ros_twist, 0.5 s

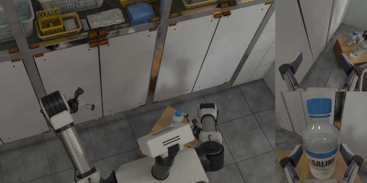R 489 -339 349, 80 59 -9, 59 -81 0, 96. L 613 142 659, 43 -75 -51, -87 -50 0, 96. Camera -277 282 2257, 46 -21 -86, -32 -95 6

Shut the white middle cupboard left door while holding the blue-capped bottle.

right_twist: {linear: {x: -0.045, y: -0.034, z: 0.010}, angular: {x: 0.00, y: 0.00, z: 0.00}}
right_gripper: {position: 0.096}
left_twist: {linear: {x: 0.000, y: -0.001, z: 0.000}, angular: {x: 0.00, y: 0.00, z: 0.00}}
left_gripper: {position: 0.096}
